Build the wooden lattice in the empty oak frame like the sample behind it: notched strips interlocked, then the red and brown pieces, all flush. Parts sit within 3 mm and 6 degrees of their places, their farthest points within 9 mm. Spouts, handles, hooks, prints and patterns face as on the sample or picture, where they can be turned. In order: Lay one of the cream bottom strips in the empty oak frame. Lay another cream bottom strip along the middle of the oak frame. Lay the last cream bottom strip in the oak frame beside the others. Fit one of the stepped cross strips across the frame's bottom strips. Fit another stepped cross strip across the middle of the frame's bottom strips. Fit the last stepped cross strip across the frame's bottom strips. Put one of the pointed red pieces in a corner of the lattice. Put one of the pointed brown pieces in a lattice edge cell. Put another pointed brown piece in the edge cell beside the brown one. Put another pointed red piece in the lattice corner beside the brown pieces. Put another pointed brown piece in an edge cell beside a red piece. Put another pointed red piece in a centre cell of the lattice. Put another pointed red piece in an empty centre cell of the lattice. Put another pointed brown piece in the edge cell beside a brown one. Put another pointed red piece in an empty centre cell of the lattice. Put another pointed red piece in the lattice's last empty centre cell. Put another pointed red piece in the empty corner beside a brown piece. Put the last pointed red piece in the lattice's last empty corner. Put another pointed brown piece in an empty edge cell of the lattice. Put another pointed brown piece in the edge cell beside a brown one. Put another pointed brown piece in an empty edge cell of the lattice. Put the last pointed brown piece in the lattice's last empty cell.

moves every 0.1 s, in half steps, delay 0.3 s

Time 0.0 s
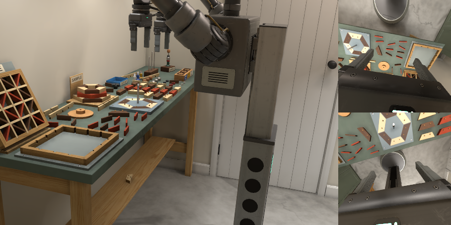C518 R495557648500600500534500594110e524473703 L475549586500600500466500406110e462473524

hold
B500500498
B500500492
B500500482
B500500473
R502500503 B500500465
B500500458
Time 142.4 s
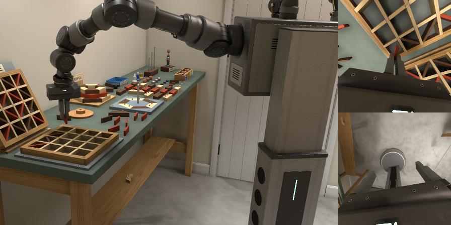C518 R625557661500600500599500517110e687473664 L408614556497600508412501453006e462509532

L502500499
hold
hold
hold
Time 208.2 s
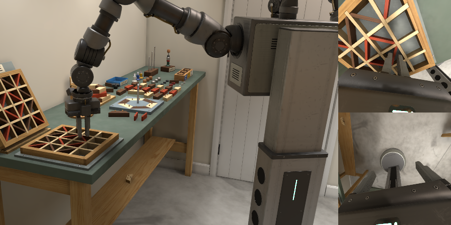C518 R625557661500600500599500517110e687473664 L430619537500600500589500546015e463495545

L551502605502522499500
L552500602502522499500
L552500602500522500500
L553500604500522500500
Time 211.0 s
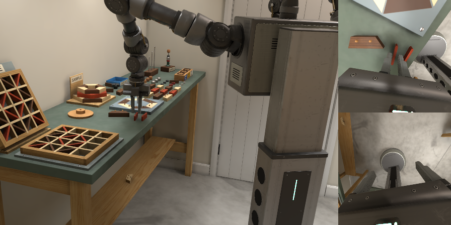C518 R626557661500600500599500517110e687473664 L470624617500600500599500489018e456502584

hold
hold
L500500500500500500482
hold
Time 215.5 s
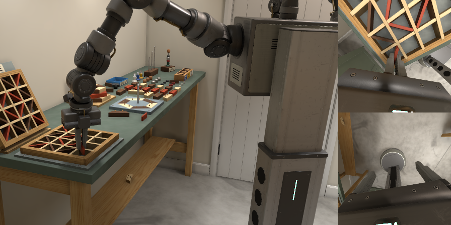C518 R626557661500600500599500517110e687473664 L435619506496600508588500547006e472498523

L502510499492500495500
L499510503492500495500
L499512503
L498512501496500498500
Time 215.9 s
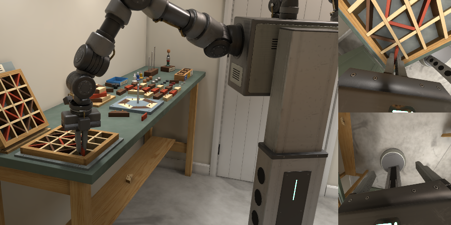C518 R626557661500600500599500517110e687473664 L435621506497600505588500547006e471499524

L500512500
L500510500497500499500
L500512500
L500512500
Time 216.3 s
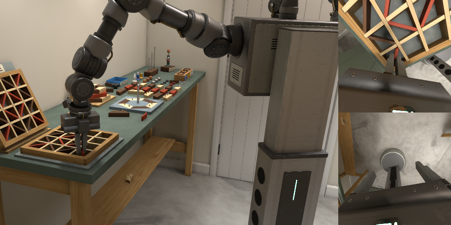C518 R625557661500600500599500517110e687473664 L435624506499600501588500547006e468501526

L500510500
L500506500
hold
hold
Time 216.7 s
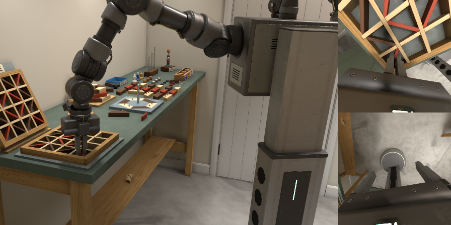C518 R625557661500600500599500517110e687473664 L435626506500600501588500547006e467503527

hold
L499502498
hold
hold
hold
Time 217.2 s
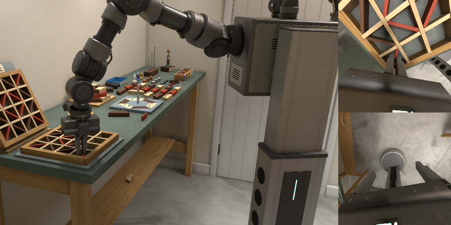C518 R626557661500600500599500517110e687473664 L435626506499600501588500547006e467503527

L500500500
hold
hold
hold
L500500500500500500510
L500500500500500500509
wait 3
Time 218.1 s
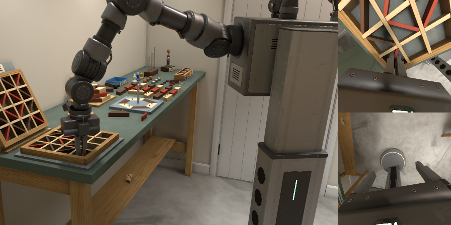C518 R625557661500600500599500517110e687473664 L435626506500600501588500547006e467503527

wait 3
L500496500
L501472502
L505448511500496500500
L517450537500478500500
L530466569500456500503
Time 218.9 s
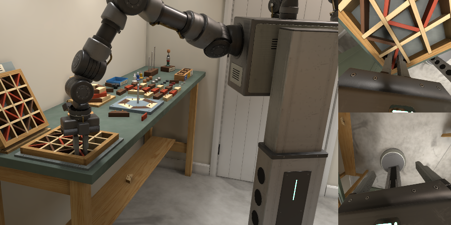C518 R625557661500600500599500517110e687473664 L434625506500600501588500547015e467503527

L538486592500444500500
L541496600500438500500
L542500602500436500500
L542500602502436499500
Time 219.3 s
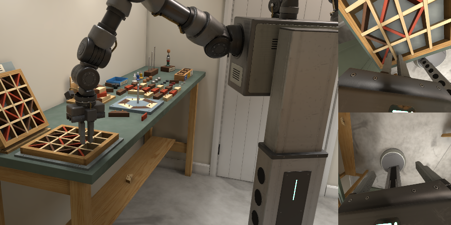C518 R626557661500600500599500517110e687473664 L438617515499600500577500564015e471493529

L542500602502436499500
L543500603502436499500
L544500605500436500500
L543500603500436500500
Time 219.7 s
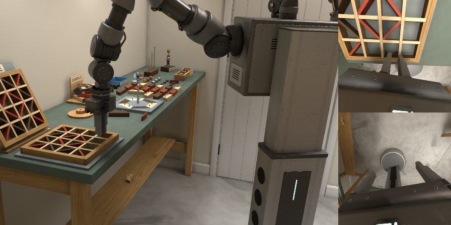C518 R625557661500600500599500517110e687473664 L447617536499600500542500591018e472488533

L540500603502436499500
L542502602502436499500
L543502603502436499500
L544500605500436500500
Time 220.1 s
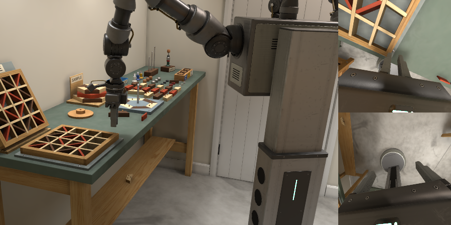C518 R625557661500600500599500517110e687473664 L455616557499600500499500600018e470488537

L544500605500434500500
L544500605500434500500
L541500604502436499500
L540500603502436499500e462570548
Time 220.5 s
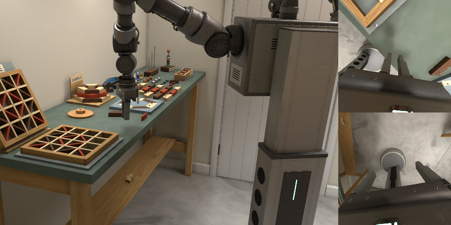C518 R625557661500600500599500517110e687473664 L464616578499600500455500590018e464492545

L538500597502438499500
L537500590500442500500e462608541
L531502573500454500500e470610538
L521504551501468502500e481590529
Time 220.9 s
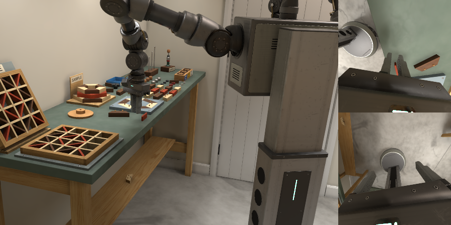C518 R626557661500600500599500517110e687473664 L472617599500600500421500561018e457503556

L512506533501478502500e490556525
L510506527501482502500e492536522
L510510522502486499500e498514523
L508518516502492499500
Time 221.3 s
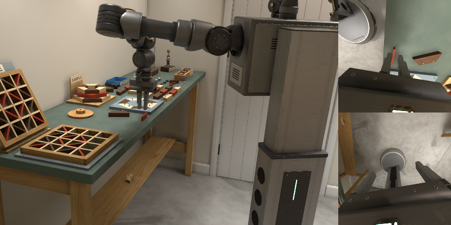C518 R625557661500600500599500517110e687473664 L477617612500600499407500536018e451523564

L503516512
L503510508
hold
hold
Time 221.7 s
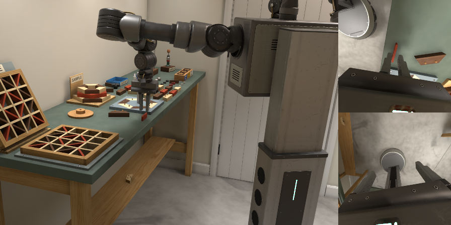C518 R625557661500600500599500517110e687474663 L479620616500600500404500528018e450526568

hold
L500512500
L500526500
L500534500
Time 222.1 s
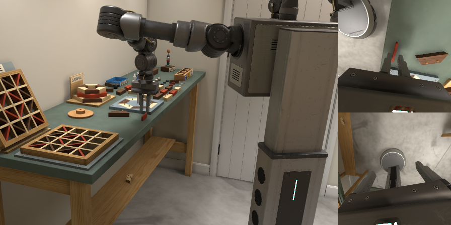C518 R625557661500600500599500517110e687474663 L479621617500600500404500528018e450525571

L502532499
L502520499
hold
hold
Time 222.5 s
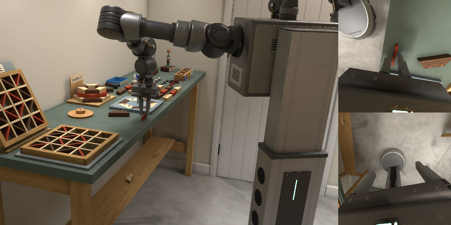C518 R625557661500600500599500517110e687474663 L479626617500600500404500528018e450525573

L500500500500500500482
L500500500
hold
hold
hold
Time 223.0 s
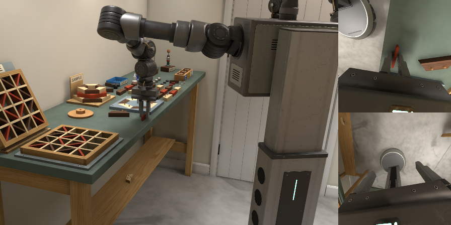C518 R626557661500600500599500517110e687474663 L479628616500600500404500528018e450525574

hold
L500494500
L500468500
L501442497
L497446492500502500500e499518462
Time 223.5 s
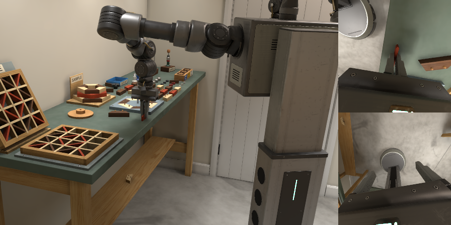C518 R625557661500600500599500517110e687474663 L479628616500600500404500528006e450525574

L495468484498504501500e498542463
L493482485498506501500e499530472
L492486484498506501500
L491484482e504460483
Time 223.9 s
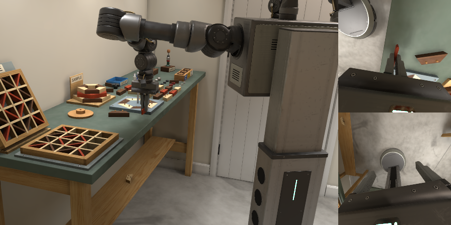C518 R626557661500600500599500517110e687473663 L479619616500600501404500528006e450527568

L493482481498504501500
L489484472498508501500
L478490448498518501500e525384479
L465496423498524501500e534374461
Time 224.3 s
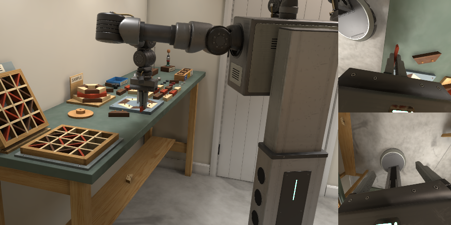C518 R625557661500600500599500517110e687473664 L477616613500600500405500532006e450528564

L456496407498530501500
L454498399498532501500
L451498391497534502500
L453498390497534502500
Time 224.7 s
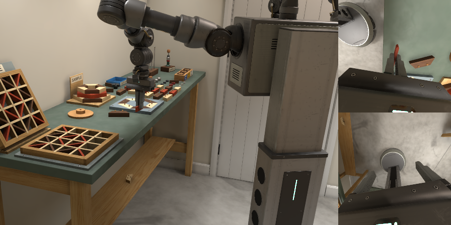C518 R625557661500600500599500517110e687473664 L473614603498600498409499542006e454508559

L453498390497534502500
L452500393497534502500
L452500393495534503500
L453498394495534503500
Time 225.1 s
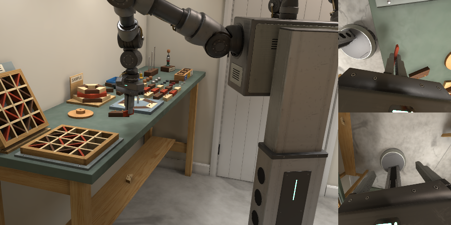C518 R625557661500600500599500517110e687473664 L464614582497600498421499562006e463494547

L458498406497534502500
L464500418497532502500
L470506436497524502500
L479514452498514501500
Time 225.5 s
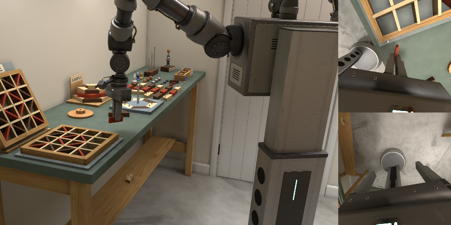C518 R625557661500600500599500517110e687473664 L454614561494600497438499579006e470488537

L486520471498506501500
L494524483
L498518494
L499508498
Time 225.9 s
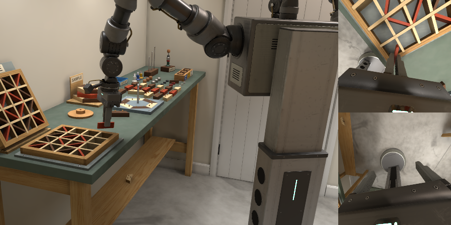C518 R626557661500600500599500517110e687473664 L448615547493600496453500588006e473488532

hold
hold
hold
L503500501
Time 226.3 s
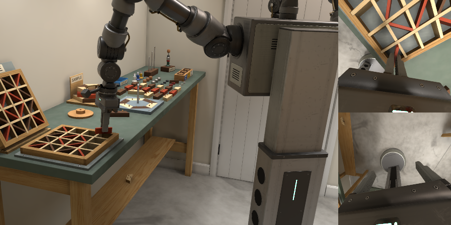C518 R625557661500600500599500517110e687473664 L447618544492600496453500588006e471491531

L503502501
L503506501
L503510501
L503508501
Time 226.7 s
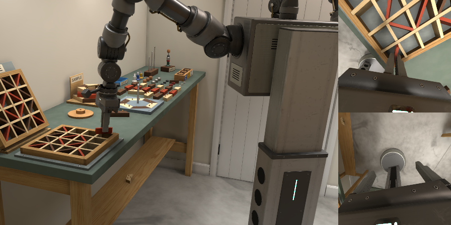C518 R625557661500600500599500517110e687473664 L447618544492600496453500588006e471491531

L504506502502500499500
L504508502504500495500
L501508502505500492500
L500510500505500492500
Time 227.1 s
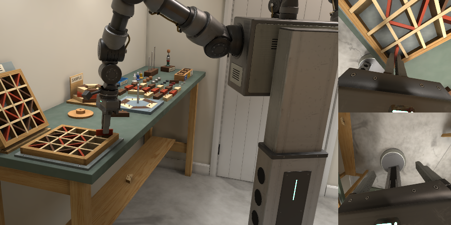C518 R625557661500600500599500517110e687473664 L447620545492600496453500588006e470492531

L500512500503500493500
L498512501501500494500
L498512501
L500512500502500499500
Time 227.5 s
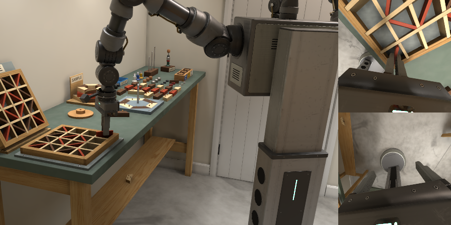C518 R625557661500600500599500517110e687473664 L447622545497600499453500588006e470494531

L500512500502500499500
L500512500
L500512500
hold
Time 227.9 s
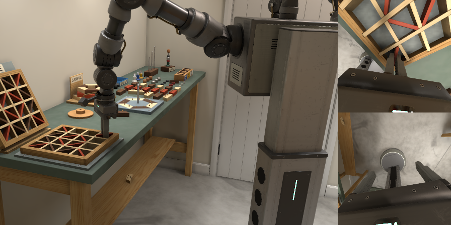C518 R625557661500600500599500517110e687473664 L447624545499600500453500588006e468496531

L500506500
hold
hold
L500500500
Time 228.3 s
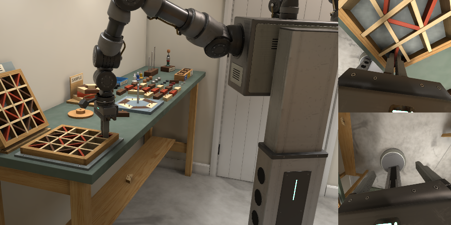C518 R626557661500600500599500517110e687473664 L447626545500600500453500588006e467498531

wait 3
L500500500500500500510
L500500500500500500509
hold
hold
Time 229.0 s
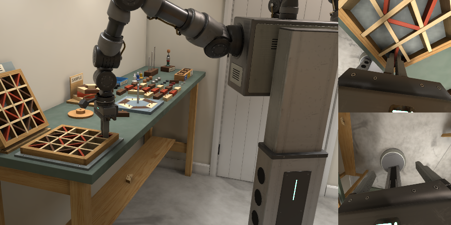C518 R626557661500600500599500517110e687473664 L447626545500600500453500588006e467497531

L500500500
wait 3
L500496500
L498474501
L498448504500496500500
L494440513500474500500
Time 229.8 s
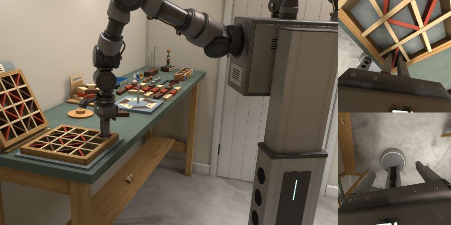C518 R625557661500600500599500517110e687473664 L447626545500600500453500588015e467498531

L490450521500448500500
L482462531500428500500
L473470536500418500500
L471472540502414499500
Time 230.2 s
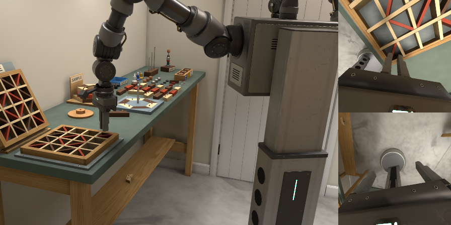C518 R626557661500600500599500517110e687473664 L446616546500600500443500582015e471491531

L474472541502414499500
L476470540500412500500
L476472540500414500500
L474472541500412500500
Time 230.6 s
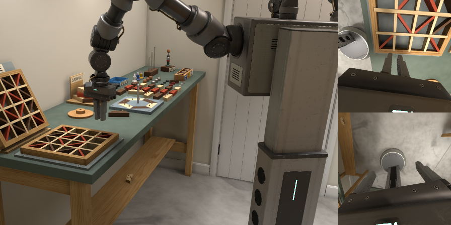C518 R625557661500600500599500517110e687473664 L441610554500600500408500538015e472489532

L473472539500412500500
L473472539500412500500
L474472538500412500500
L476472537500412500500
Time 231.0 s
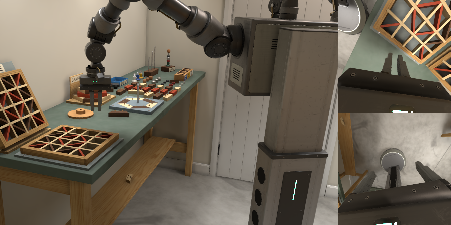C518 R626557661500600500599500517110e687473664 L436604562500600500402500478015e471490533

L478474536500414500500
L481478529501418502500
L485484521501426502500
L487486520500450500500
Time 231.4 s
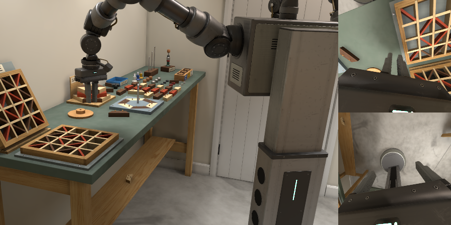C518 R625557661500600500599500517110e687473664 L430598569500600500433500426015e469491535

L487486520500476500500
L491492515
hold
hold
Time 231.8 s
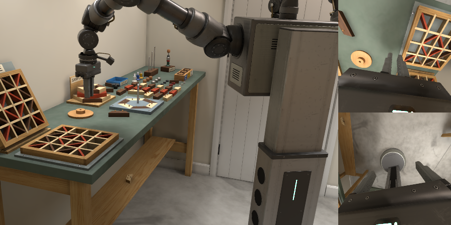C518 R625557661500600500599500517110e687473664 L427595574500600500471500404015e467494536

L501498497500500500500
hold
L500500500 B502500499
B508500497
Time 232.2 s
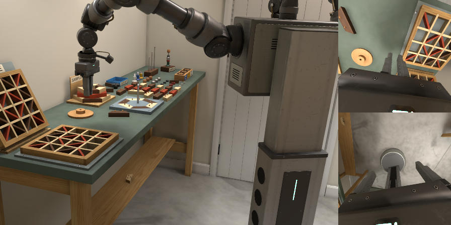C518 R625557661500600500599500517110e687473664 L426594576500600500473500404015e466494538

B518500493
B528500489
B537500486
B545499483
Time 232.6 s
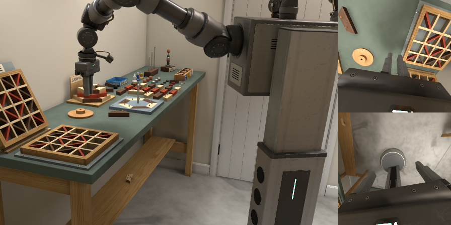C518 R626557662500600500599500516110e687473665 L426594578500600500472500404015e466494539

B552499480
L502498503 B558499478
B563499477
B566498475
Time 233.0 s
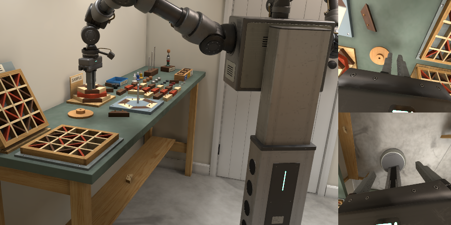C518 R628557679500600500599500512110e689473676 L424594605500600500467500405015e463494560

B569498474
B569498475
B567499476
B564499476
